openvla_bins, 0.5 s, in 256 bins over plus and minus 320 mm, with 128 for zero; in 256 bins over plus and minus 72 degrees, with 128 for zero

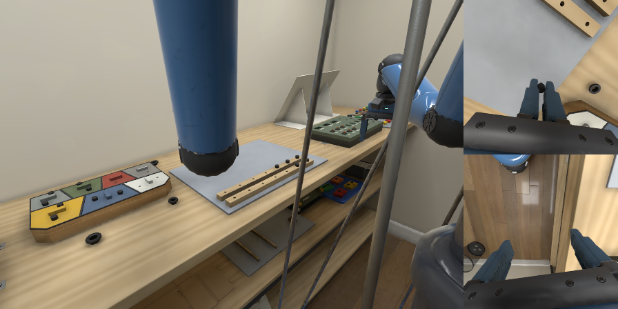R 488 -49 769, 6 92 38, -78 -19 60, 94. L -86 7 726, 7 92 38, -49 36 -79, 13. Base. Camera 364, -6 -92 -38

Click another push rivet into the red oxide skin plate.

128 128 128 128 128 128 255 67 132 130 129 146 135 0 128 128 128
